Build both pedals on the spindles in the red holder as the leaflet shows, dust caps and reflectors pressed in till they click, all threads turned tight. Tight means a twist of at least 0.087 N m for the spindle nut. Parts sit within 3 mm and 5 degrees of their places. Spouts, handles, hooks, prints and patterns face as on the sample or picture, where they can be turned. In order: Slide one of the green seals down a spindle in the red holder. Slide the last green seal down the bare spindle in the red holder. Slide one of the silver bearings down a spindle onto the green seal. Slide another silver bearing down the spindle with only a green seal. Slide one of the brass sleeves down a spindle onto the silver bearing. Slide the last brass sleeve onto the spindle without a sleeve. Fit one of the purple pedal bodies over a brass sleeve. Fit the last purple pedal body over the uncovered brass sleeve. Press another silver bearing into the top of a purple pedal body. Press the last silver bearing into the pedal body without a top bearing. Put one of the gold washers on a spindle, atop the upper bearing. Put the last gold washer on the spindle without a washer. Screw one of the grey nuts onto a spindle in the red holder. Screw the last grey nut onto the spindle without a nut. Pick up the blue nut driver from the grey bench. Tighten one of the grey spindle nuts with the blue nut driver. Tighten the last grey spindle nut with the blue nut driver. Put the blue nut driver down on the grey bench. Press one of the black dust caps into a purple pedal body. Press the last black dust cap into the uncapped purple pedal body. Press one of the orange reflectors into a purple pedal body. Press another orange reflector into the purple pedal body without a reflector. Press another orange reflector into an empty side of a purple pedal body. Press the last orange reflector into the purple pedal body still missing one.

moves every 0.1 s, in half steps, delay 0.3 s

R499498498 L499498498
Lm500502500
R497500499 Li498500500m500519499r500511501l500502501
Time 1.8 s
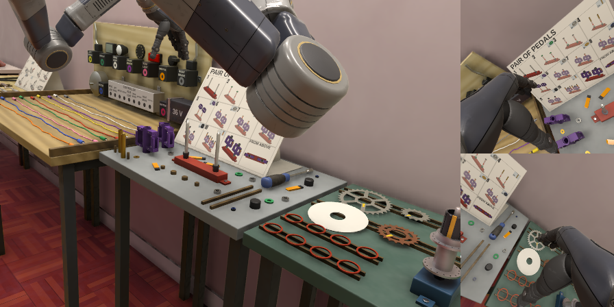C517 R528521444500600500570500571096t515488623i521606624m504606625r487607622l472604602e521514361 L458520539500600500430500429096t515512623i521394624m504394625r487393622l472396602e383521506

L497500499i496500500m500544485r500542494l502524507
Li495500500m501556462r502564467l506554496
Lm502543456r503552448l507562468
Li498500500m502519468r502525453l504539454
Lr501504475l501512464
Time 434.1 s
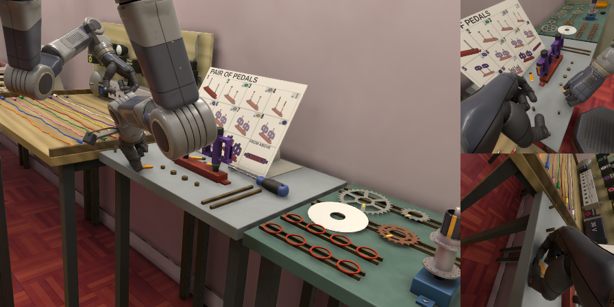C517 R443598503532593520449499586003t517533607i518559608m506544574r490540566l479540559e485540407 L421553538503588453400500494012t517472606i518434607m506456574r490460566l478461560e375540496

Rm500500497r500500497 L539500463514482497500
Rt501505498i501495499m500500497l500500498 L550500454518476497500
Ri501494498m500500497r499500497l500501498 L557500449520472496500
Rt501506497m500500497l500501498 L561500447522472495500
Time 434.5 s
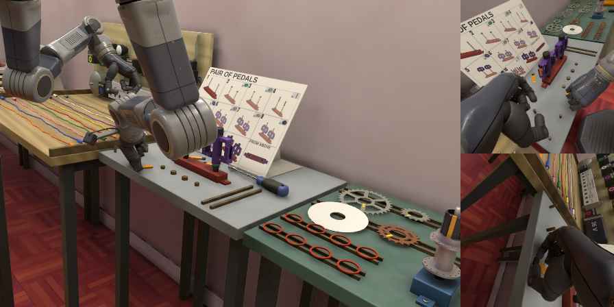C517 R444598503532593520449500586003t517534606i518559607m506544571r491540563l479540557e485540407 L426553534508591458401502486012t517472606i518434607m506456574r490460566l478461560e377543487

Rt501507497i501493497m500500497r500501498l500501498 L561500447522472495500
L560500445522470495500
Rt501508496i501491496m500501498r500501498l500501498 L558500446522472495500
L552500453519474494500
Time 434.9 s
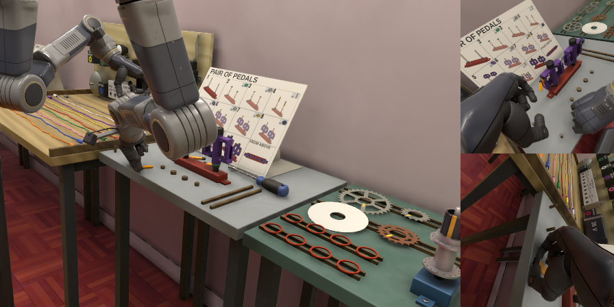C517 R444598503532593520449500586003t517534606i518559607m507544567r490540560l478541554e485540407 L439554524517595475406508467012t517472606i518434607m506456574r490460566l478461560e380544466

L544500460516478496500e489474425
R501504497i502491496m500500498r500501498l500500499 L532500472512484497500
R500500496498500501500 L521500483507490497500
R501492493499500503500 L510500492504496498500
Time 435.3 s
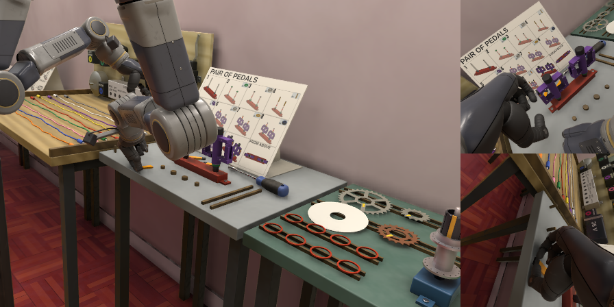C517 R444598503532593520449500586003t517534606i518559607m507545565r490541558l478542552e485540407 L451554514524597494415517450012t517472606i518434607m506456574r490460566l478461560e378539446

R501480491500502504500
R500466485502506510500t501506497i500494497r499501499
R501456476502510516500t501503498i500496498
R504448468503514523500r500501500
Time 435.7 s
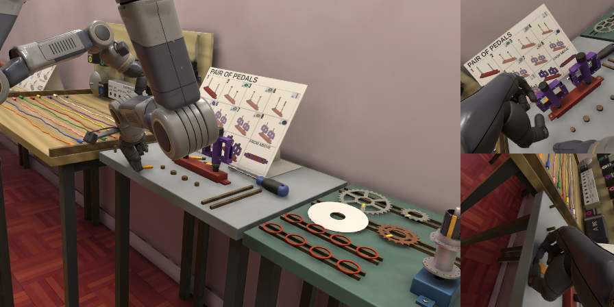C517 R444597502531593519449499586003t517534606i519558607m507545563r490542556l478542551e486540407 L455554511525597500419521446012t517472606i518434607m506456574r490460566l478461560e377538442

R502442462503516529500t500505498i501495498 L498500496
R502440458504518531500t500506497
R502440456503518529500t500507497i501494497
R502440456501518530500i501493496
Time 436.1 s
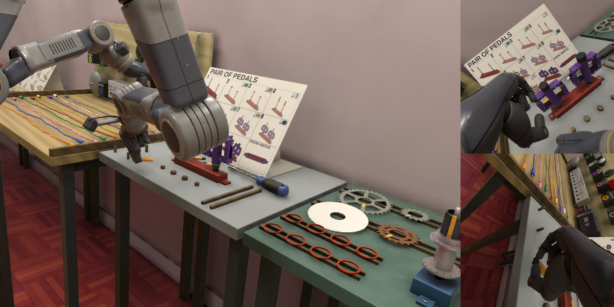C517 R444587497519596519457491590003t518534606i518558607m507545563r490543556l478542551e493537399 L455554511525597500419521446012t517472606i518434607m506456574r490460566l478461560e377538441

R502440456502518532500t501509496i502492496
R502442458504516531500t501509495i502491495
R502442458504516531500t501510495
R502444458504518531500
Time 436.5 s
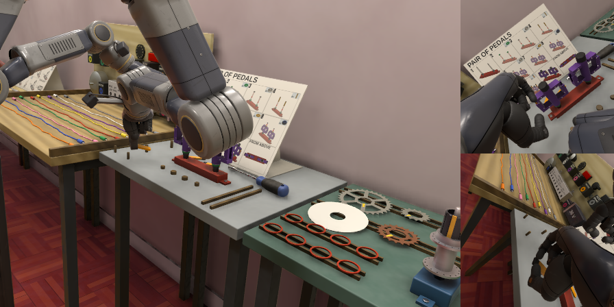C517 R444574488499598520474480594003t517534606i518558608m507545563r490543556l478542551e501531389 L455554511525597500419521446012t517472606i518434607m506456574r490460566l478461560e377538441

R507448460503518529500
R521458466503518529500e522452443
R535470470504518531500t501509496i501492496r500500499e546430455
R550484473502516532500t501508497i501493497e543422452
